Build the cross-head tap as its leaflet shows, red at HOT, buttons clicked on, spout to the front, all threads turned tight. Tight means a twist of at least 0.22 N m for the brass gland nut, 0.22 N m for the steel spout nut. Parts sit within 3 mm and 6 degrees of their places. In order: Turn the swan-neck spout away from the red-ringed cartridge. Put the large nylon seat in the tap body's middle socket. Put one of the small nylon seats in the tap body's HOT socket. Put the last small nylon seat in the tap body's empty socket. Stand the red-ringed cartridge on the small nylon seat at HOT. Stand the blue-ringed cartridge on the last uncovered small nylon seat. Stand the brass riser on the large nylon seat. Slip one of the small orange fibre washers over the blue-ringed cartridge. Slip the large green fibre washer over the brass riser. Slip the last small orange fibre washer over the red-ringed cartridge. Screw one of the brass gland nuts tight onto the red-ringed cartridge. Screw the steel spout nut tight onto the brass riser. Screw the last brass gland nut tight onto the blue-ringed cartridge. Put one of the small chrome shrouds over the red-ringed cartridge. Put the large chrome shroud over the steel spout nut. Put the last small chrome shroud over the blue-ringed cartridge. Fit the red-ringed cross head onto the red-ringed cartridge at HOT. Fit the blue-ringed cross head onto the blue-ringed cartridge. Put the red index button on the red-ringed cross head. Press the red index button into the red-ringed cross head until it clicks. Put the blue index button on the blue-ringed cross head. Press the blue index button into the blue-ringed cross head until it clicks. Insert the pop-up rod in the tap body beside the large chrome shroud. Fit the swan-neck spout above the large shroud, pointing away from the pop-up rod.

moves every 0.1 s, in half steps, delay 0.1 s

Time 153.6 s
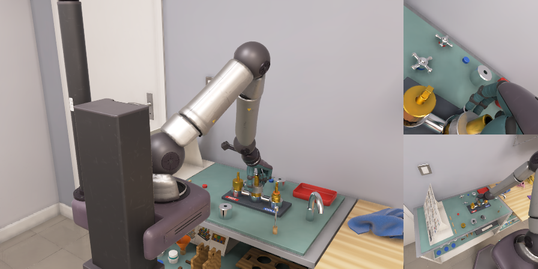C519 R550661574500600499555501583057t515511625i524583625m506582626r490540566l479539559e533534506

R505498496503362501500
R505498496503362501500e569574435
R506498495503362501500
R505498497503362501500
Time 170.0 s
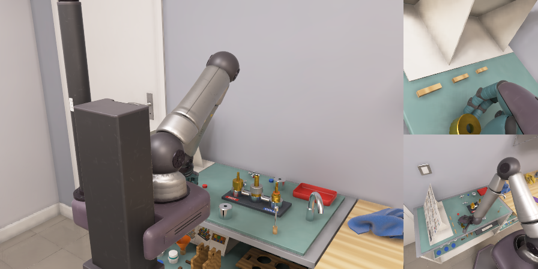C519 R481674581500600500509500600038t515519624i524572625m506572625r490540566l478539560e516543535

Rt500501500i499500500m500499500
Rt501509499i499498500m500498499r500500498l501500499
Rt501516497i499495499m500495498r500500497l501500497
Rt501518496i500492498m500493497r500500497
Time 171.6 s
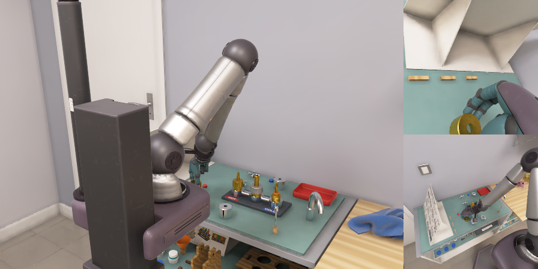C519 R495659578499600500473500596035t515521624i524571625m506571625r490541557l478541552e526532515

R637448466502408499500
R641446465502406499500e596590373
R643444466501406502500
R641444465501406502500
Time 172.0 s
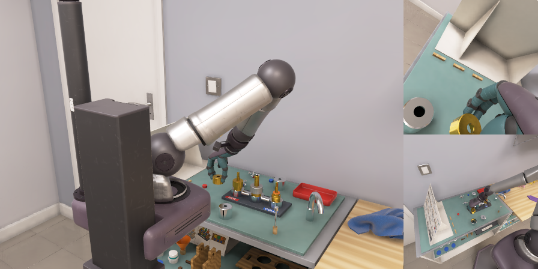C519 R517651573501600500429501571034t515521624i524571625m506571625r490542556l478542551e547544489

R637446466499406503500
R635446466498406501500
R634448468498404501500
R632448469498404501500
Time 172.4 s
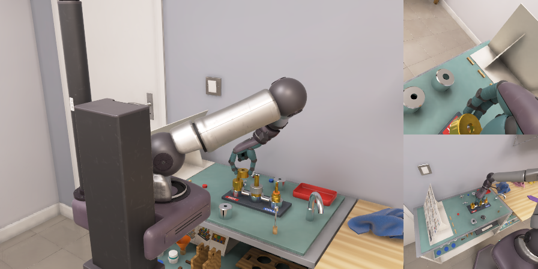C519 R539642568500600500403500525034t515521624i524571625m506571625r490542556l478542551e553554484

R630460470498406501500
R622488472498412501500
R601520475498426501500
R565546484498450501500
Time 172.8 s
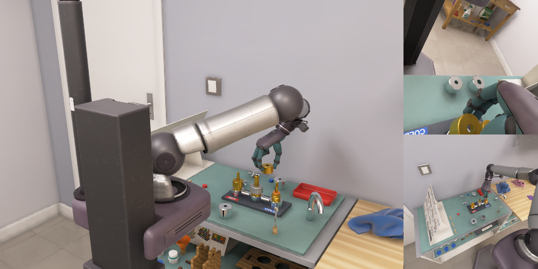C519 R561637563500600501403500474034t514521624i524571625m506571625r490542556l478542551e554561493

R533550490
R511536495499488498500
hold
hold
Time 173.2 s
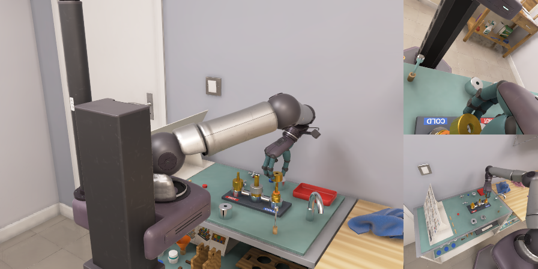C519 R567644561500600500409500459034t514521624i524571625m506571625r490542556l478542551e555568500

hold
hold
R500502500
R501506502
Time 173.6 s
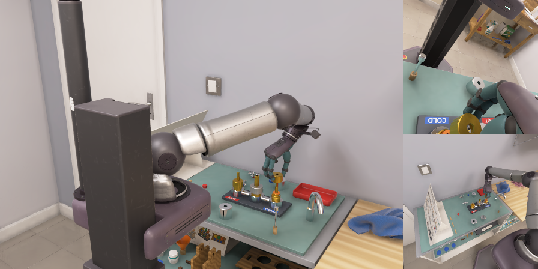C519 R567644561500600500409500458034t514521624i524571625m506571625r490542556l478542551e554568500

R501522502
R500540500
R499556498
R499562498e506544504
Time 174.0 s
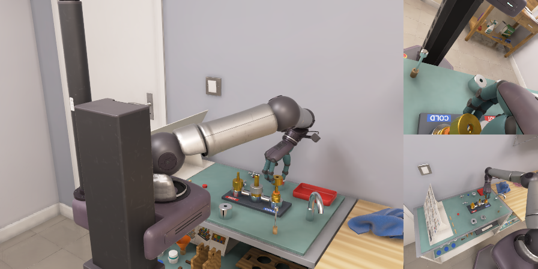C519 R567649562500600500409500458034t514521624i524571625m506571625r490542556l478542551e555570501

R499562498e505544506
R497554499
R497536499
R497520499
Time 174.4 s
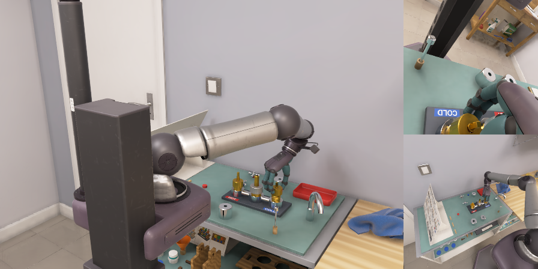C519 R567659562500600500409500458034t514521624i524571625m506571625r490542556l478542551e556577502

hold
hold
hold
R500500500500514500500t502526493i498487497m500486495r500501500
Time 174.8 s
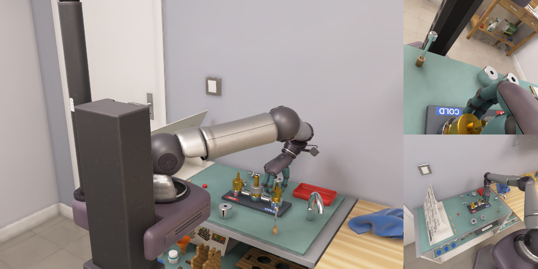C519 R567660562500600500409500458034t514521624i524571625m506571625r490542556l478542551e556578502

R498500501500532500500t503532489i498483495m500483493
R498500501500570500500t503533489
R500500500502602499500i498482495m500483493
R499500498502626499500t503533489
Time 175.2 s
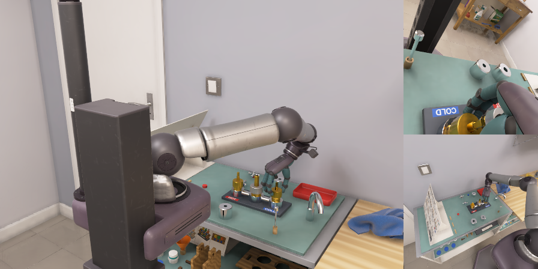C519 R567660562500600500402500480033t515522624i524570625m506571625r490543556l478542551e557578500

R499500498502634499500e515468377
R500500500500638500500
R500500500501638502500
R500500500503640501500
